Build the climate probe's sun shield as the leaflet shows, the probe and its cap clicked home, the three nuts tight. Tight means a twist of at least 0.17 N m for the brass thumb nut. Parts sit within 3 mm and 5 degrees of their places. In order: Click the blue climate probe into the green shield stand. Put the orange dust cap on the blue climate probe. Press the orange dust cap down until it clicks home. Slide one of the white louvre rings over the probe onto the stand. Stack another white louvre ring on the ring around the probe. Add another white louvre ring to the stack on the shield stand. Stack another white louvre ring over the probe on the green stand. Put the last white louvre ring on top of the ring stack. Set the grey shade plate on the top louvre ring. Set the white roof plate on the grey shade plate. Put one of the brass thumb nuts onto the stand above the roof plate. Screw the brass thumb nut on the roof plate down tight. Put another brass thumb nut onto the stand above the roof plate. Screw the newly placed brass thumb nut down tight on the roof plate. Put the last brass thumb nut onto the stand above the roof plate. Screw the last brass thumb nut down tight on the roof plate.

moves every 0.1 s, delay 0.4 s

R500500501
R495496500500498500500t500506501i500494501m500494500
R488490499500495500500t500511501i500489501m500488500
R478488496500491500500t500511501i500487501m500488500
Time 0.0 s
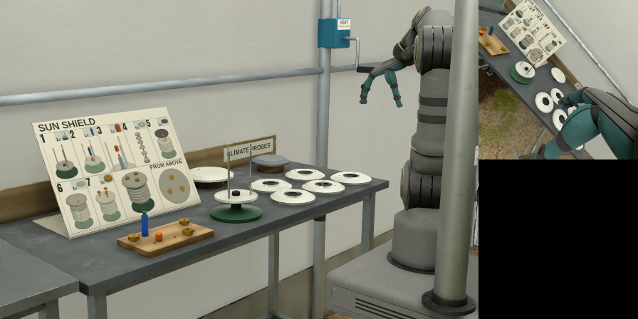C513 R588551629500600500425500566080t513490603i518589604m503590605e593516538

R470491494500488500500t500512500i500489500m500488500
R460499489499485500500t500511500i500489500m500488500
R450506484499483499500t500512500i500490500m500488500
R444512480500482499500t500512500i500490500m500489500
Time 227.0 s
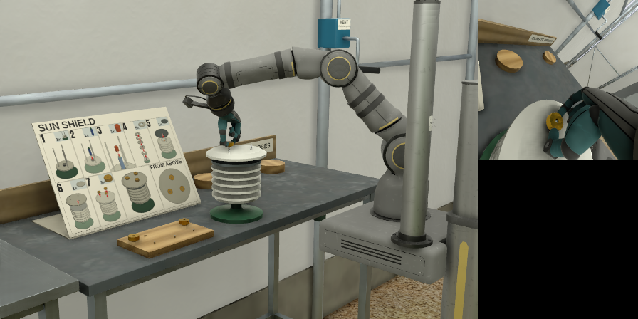C513 R494584655500600501556499583013t512521591i514556592m506537552e560530627

Rm500500505
Rm499500505
hold
Rm500500502
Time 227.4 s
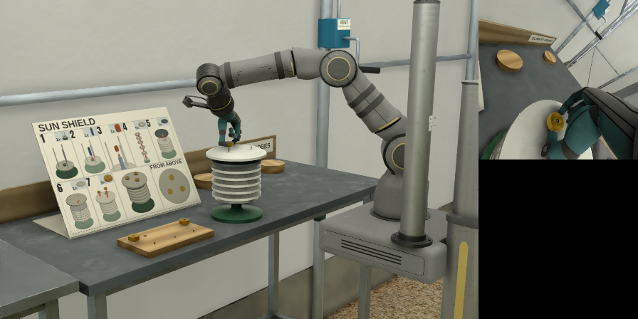C513 R494584655500600501556499583020t513517590i514561592m506536556e560530627

hold
hold
R501499502500477500500
R501499503500453500500
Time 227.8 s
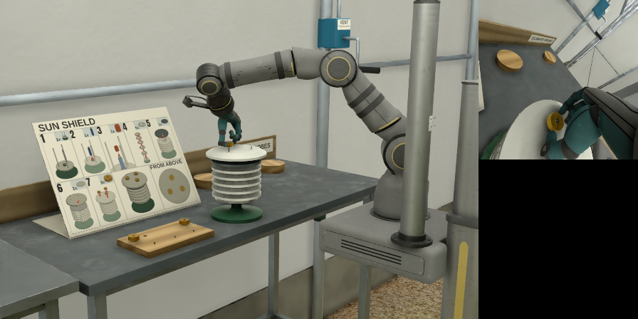C513 R494584655500600501556499583019t513517591i514562591m505536562e560530627

R501498503500437500500
R501498502500434500500
R500499502500434500500
R500499501500437500500
R500499502501457500500
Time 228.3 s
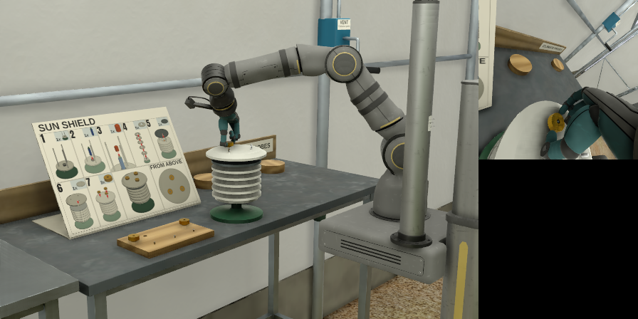C513 R494584656500600501523499597019t513517591i514562591m505536562e571523626

hold
R499500501500495500500
hold
hold
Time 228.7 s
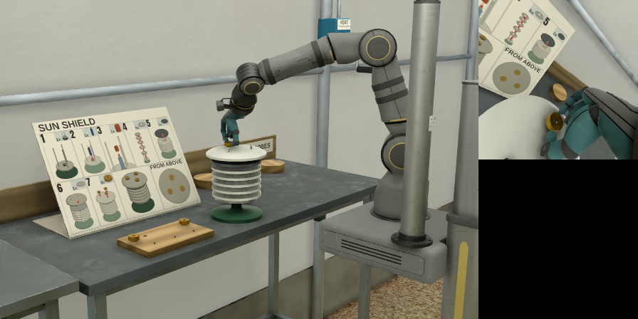C513 R494584656500600501446499584019t513517591i514562591m505536562e587517625

R499500501t501503500i500497500
R499501500t501505500i500495500
Ri501495500
R500500500i501495500
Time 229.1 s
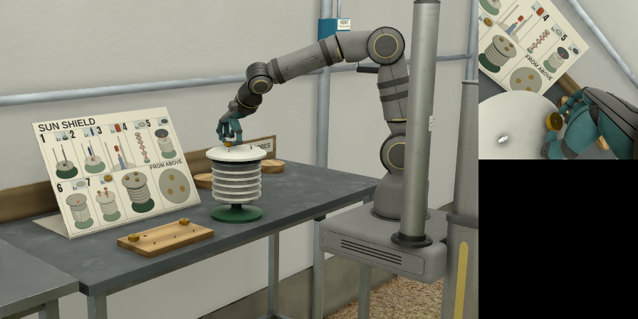C513 R494584656500600501438499578019t513517591i514562591m505536562e588517625

Rt500497499i501495500
Ri500495500
Rt500501499i500497499
Rt501509498i501493496m500500498
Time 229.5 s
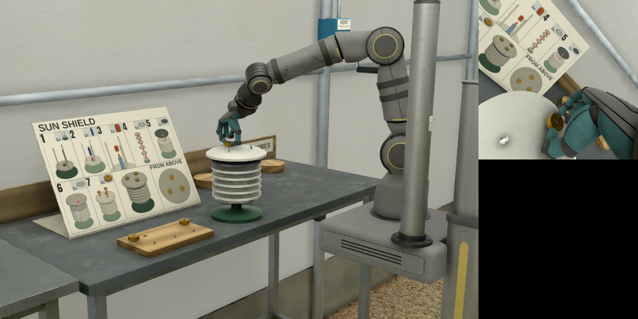C513 R494584656500600501438499578013t514521591i514557591m505536562e587517625

Rt501515495i502488493m500500497
R500500500500501500500t502514495i503487493
R500499501500506500500m500500497
R500500501500512500500t501508497i502491496
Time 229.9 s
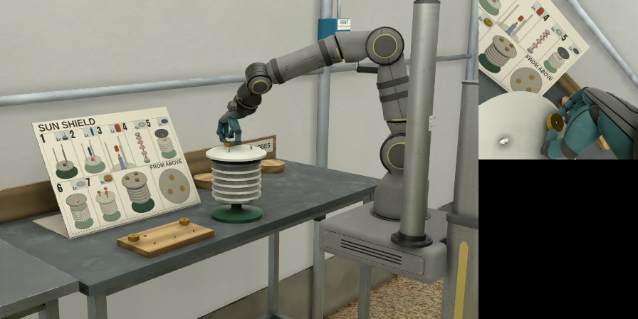C513 R493584656500600501438499579012t514521590i515554591m506536562e587517625

R499500500500516501500t500509496i500489495m500500497
R499500500500517501500t501511496i500488494
R500500501500512500500t503512495i501486493m500500497
Rt505514494i503485492
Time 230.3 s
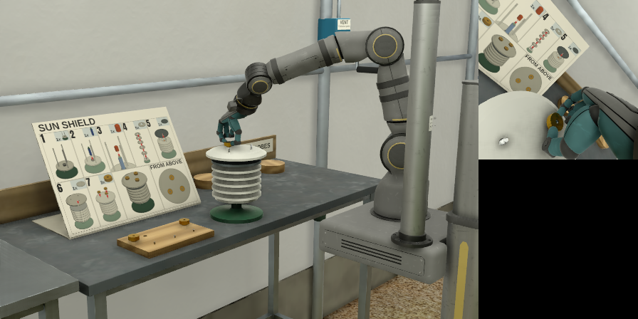C513 R494584656500600501441499581010t514522590i517554592m506537558e586517626

R501500501500502500500i503484491m500500498
R500500501m500501498
Rt504515493
R498500500500501500500
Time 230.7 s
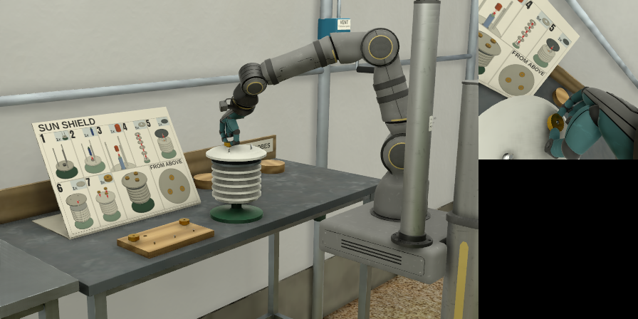C513 R494584656500600501456499590010t511523591i514554592m506537555e583518626

R499500500500506500500
R499500500500512500500
R499501500500516500500t505515493
R499501500500516500500
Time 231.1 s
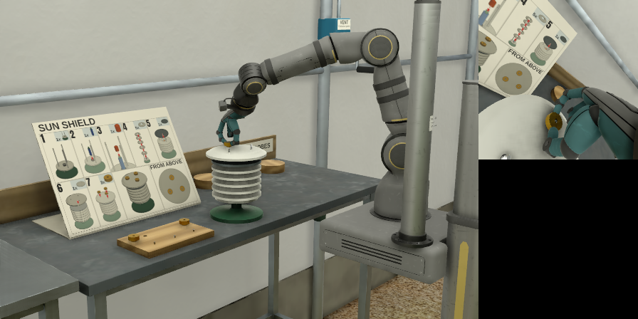C513 R494584656499600501458499591010t513522591i523553592m506537553e583518626

R500501501500511500500
Rt508515492i494485490
hold
hold
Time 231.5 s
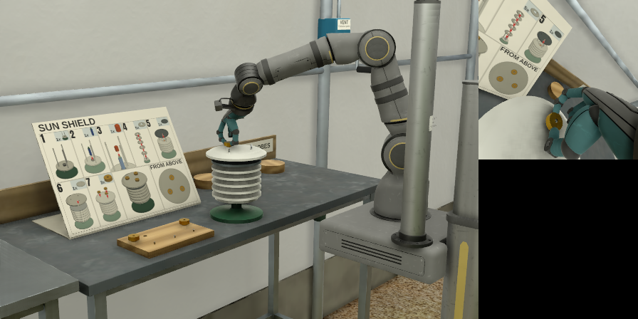C513 R494584656499600501472499596009t511523591i524553592m506538553e580519626

Rt507514492i499484491
R503500501
R501500501500496500500
R499500501500488500500t504513494
